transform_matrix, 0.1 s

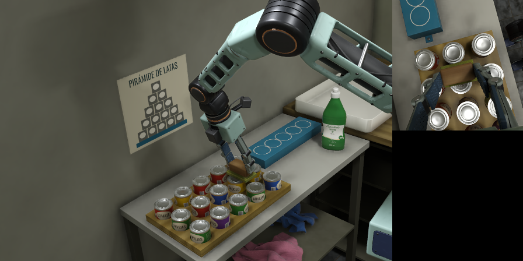R 527 -26 101, -4 -34 -94, -99 12 0, 63. Camera -126 871 795, 59 -66 -47, -78 -62 -9
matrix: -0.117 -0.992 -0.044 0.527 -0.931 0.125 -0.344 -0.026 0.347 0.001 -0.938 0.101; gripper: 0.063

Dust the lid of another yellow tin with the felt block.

matrix: -0.116 -0.992 -0.042 0.529 -0.933 0.124 -0.337 -0.008 0.340 0.000 -0.940 0.097; gripper: 0.050
